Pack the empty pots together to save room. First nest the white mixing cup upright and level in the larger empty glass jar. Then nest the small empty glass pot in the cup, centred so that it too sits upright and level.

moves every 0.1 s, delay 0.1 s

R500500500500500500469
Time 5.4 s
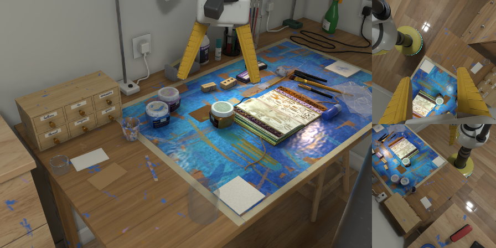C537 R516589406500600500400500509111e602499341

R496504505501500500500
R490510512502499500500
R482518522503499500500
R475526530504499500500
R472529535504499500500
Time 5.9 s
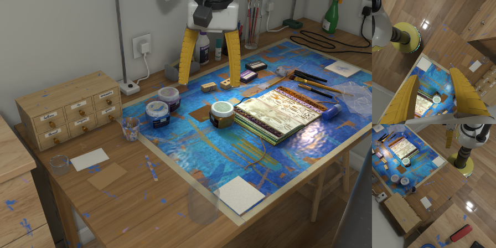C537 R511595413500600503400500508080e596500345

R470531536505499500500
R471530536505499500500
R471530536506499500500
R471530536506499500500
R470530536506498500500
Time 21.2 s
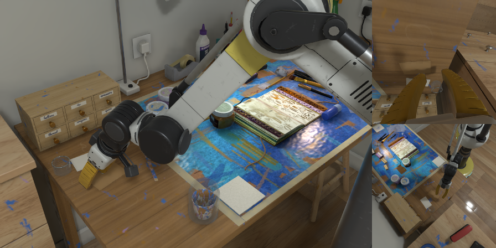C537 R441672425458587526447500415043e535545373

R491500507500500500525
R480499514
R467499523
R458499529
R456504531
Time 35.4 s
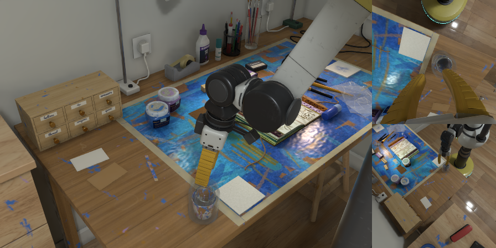C537 R513659414486599505469500405046e567516372

hold
R500502500
R500504500
R500505500
R500505500
R500506500
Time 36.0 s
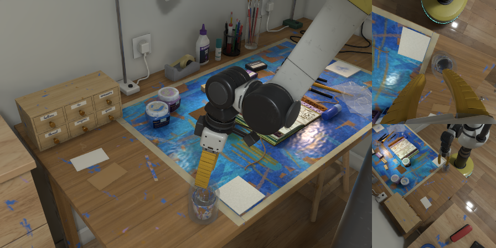C537 R513661414486599505469500405046e566516373

R500506500
R500505500
R500505500
R500504500
hold
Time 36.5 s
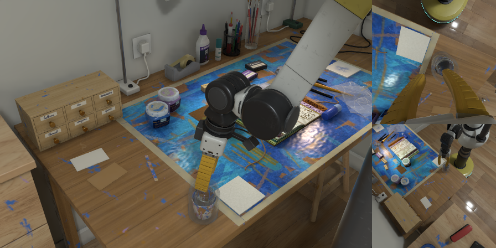C537 R513664414486599505469500405046e564518375

R499501500
R499501500
R499502500
hold
R500501500
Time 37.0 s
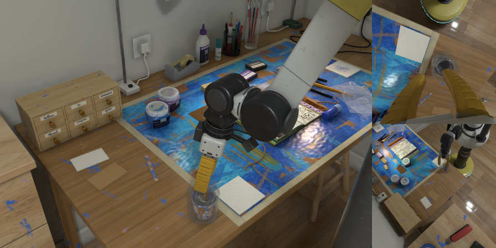C537 R513665414486599505469500405046e563519375

R500501500
R500502501
hold
R500501500
R500501500
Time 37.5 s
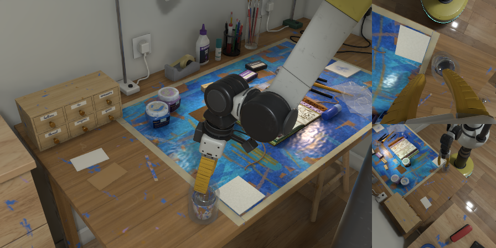C537 R513665415486599505469500405046e563520376

R499502500
hold
R500500500
hold
hold
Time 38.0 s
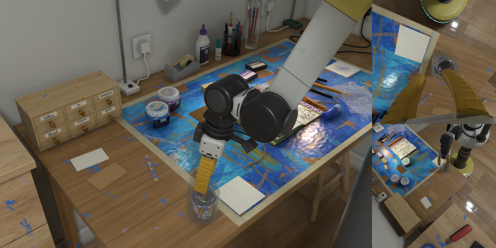C537 R512665415486599505469500405046e563520376

hold
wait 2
R500501500500499500500
R499502500
R499502501
R498502501
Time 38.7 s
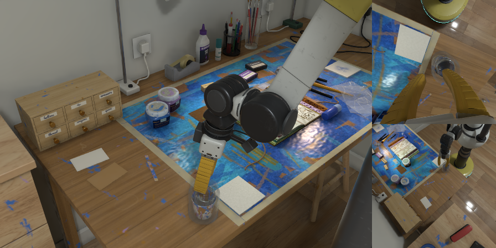C537 R512665415486599504470500405046e562520376

hold
R499503501
R499504501
R499504501
R499505501
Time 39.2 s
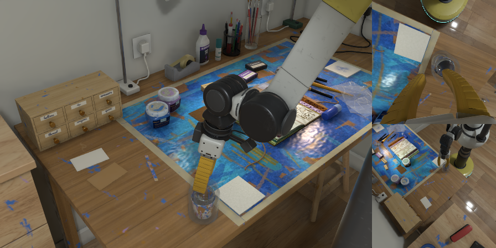C537 R512666415485599504470499405045e562520376

R500505501
hold
hold
hold
R500505501
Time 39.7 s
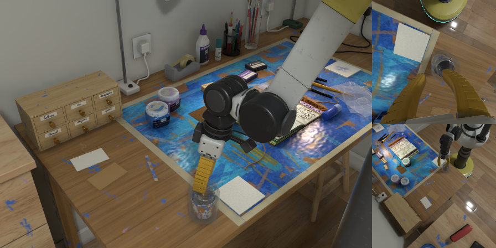C537 R512666415485599504470499405045e562521377

R499506501
R499507501
R500508501
R500508501
hold
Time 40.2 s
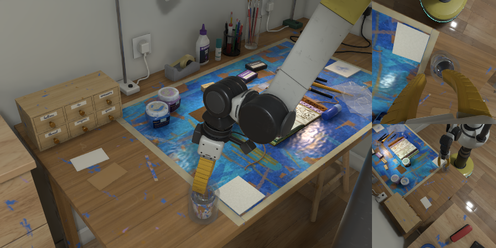C537 R511667415485599503470499405044e561521377

hold
R500506502
hold
hold
hold
R501504501
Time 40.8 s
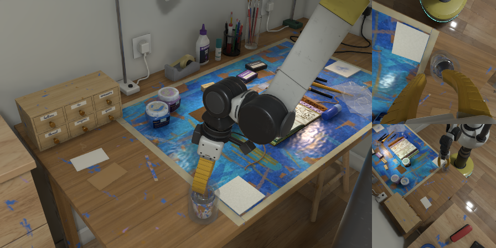C537 R511667415485599503470498405043e561521377

R501503501
R501502502
R501502502501499499500
R501501501
R501500500
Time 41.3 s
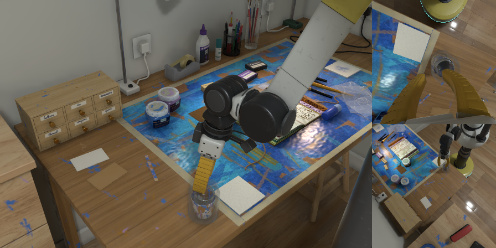C537 R512666415485599503471498404045e562521377

R502499500
R502499499
R502499499501500499500
R501497499
R501494499
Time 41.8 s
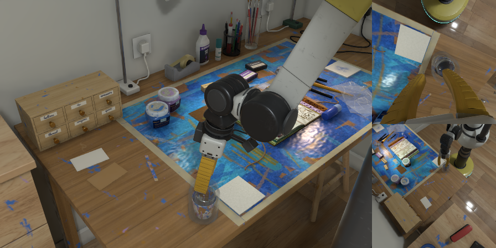C537 R512665415486599504471500404046e563520376

R501491499
R501486499
R500483499
R500488500
R500496500
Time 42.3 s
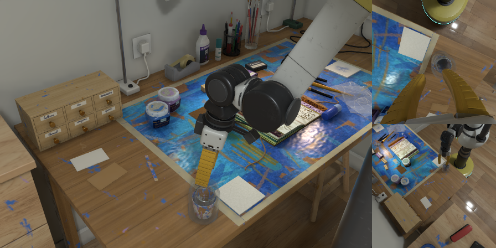C537 R513658414486599504471500404046e567516372

hold
hold
R500491500500500500534
R500480500
R501469500
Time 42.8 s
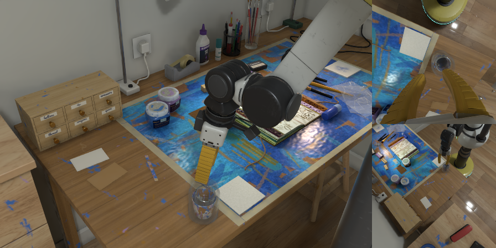C537 R513656414486599504471500404046e568514371

R500463500
R500468500
R500480499
R500491500
hold
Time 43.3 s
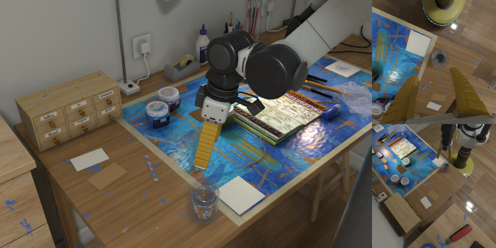C537 R513641414486599504471500404081e578507362

hold
hold
hold
hold
hold
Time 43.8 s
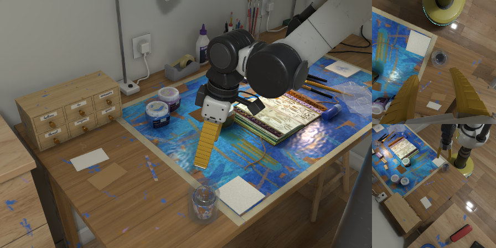C537 R513641414486599504471500404081e579506361

hold
hold
hold
hold
hold
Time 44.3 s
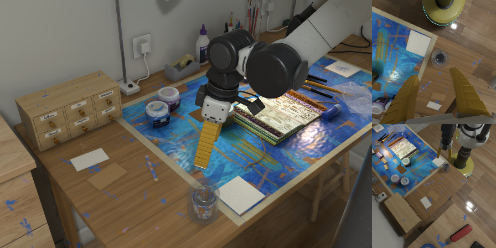C537 R513641414486599504471500404081e579506361

done
